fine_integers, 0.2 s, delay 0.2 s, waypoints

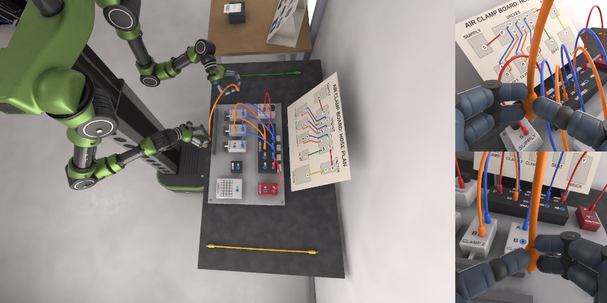R 350 -112 1004, 91 -1 -42, 12 -96 27, 4, tips 0 -10 127, 12 11 131, -12 12 132. L 486 83 1117, 84 -48 -27, -55 -75 -38, 4, tips 0 9 127, 12 -12 131, -12 -12 132. Base. Camera 573 -538 2014, -12 33 -94, 99 5 -11
34974,-11177,100401,24822,3688,15920,404,0,-967,12749,1151,1127,13068,-1152,1167,13198,48626,8259,111699,21928,-10895,18564,405,0,936,12748,1151,-1162,13101,-1152,-1195,13201,0,0,0

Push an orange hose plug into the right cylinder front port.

34965,-11225,100428,24821,3738,15837,0,0,-254,12338,1152,425,12664,-1151,269,12600,48665,8252,111673,21889,-10980,18599,0,0,222,12337,1152,-364,12688,-1151,-303,12693,882,-11380,19
